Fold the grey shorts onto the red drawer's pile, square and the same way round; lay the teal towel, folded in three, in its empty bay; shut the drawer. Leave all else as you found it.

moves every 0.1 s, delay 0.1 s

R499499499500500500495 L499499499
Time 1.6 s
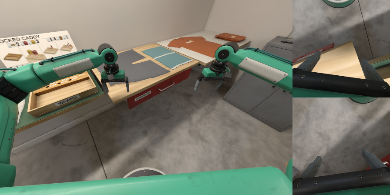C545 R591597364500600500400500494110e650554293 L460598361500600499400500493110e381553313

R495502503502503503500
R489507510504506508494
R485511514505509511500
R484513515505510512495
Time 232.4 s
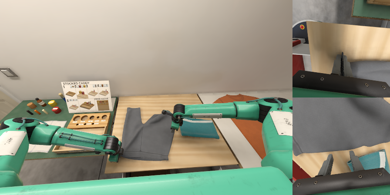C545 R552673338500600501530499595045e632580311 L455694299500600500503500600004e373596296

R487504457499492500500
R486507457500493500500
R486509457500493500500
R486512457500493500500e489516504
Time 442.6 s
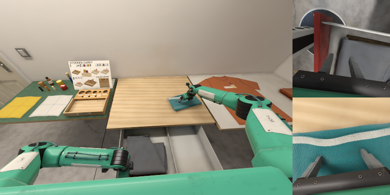C545 R594678419487594532592499540104e620586319 L475686276505600492493509599042e380622280

R494502487499484500500
R494503487499484500500e501502498
R494503487499483500500
R494502487500484500500
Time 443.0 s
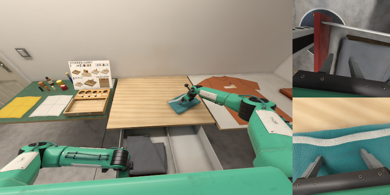C545 R592678415480594528581500559104e622586318 L475686276505600492493509599042e380622280

R496503490500490500500
hold
hold
R499503497499499500500
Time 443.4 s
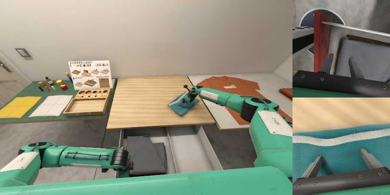C545 R591678412476594525572499570104e624586316 L475686276505600492493509599042e380622280

hold
hold
R497502493499493500500
R495502488499487500500
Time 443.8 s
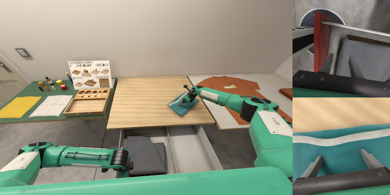C545 R591678412476594525571500571104e624586316 L475686276505600492493509599042e380622280

R494502486500484500500
R494502485500483500500
R493502485499483500500
R493502485499484500500
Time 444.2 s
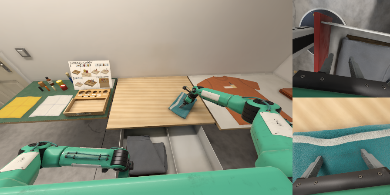C545 R588678407471594519553500584104e625587315 L475686276505600492493509599042e380622280

R493502485500484500500
R494502485500484500500
R493502484499484500500
R493502483499484500500
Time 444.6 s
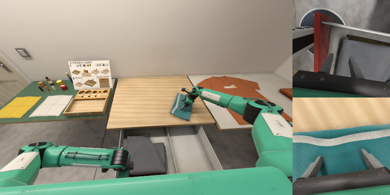C545 R586678402468594512534499594104e626587314 L475686276505600492493509599042e380622280

R493503483499485500500
R493503483500485500500
R493502482500484500500
R493502482499484500500
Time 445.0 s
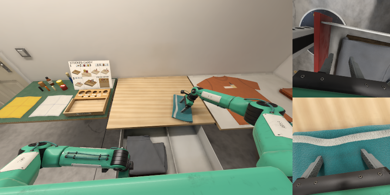C545 R583678396466594505513499599104e627588313 L475686276505600492493509599042e380622280

R493503482499485500500
R493503483499486500500
R495503487499490500500
hold
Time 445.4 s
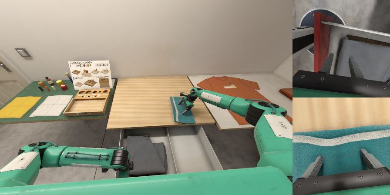C545 R581678390466594498493500600104e628588312 L475686276505600492493509599042e380622280

hold
hold
hold
R499502491500498499500
R499502485500497499500
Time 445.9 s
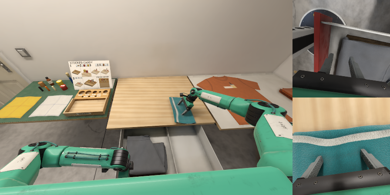C545 R580678390466594497491500600104e628588312 L475686276505600492493509599042e380622280

R499503482499496500500
R498503482499496500500
R498503483500496500500
R499503484500496500500e504498497
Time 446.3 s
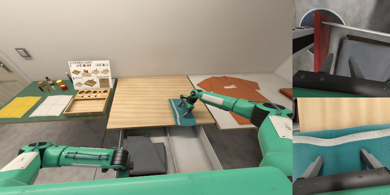C545 R580679384466594496486500599104e631587310 L475686276505600492493509599042e380622280

R499503488
hold
R500503496
hold
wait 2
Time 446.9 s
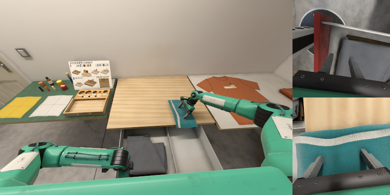C545 R579679381466594495483499599104e633586308 L475687276505600491493509599042e380622280

R500497496
R501489495499500499496
R502479487501501494500
R503472479503503489497
R504477476507504488500
